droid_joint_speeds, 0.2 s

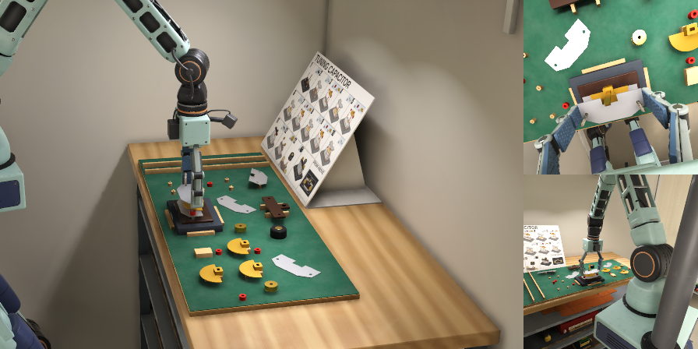R joints 9 28 -15 113 11 41 -18, 448 -160 81, 0 1 -100, -22 -97 -1, 105. Torso joints 378. Base. Camera -244 -1776 851, 44 81 -38, 89 -46 3

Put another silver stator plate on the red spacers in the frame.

[0.04, 0.14, 0.05, 0.02, 0.05, -0.15, -0.04, 0.27, 0.000, 0.000, 0.000, 0.00]
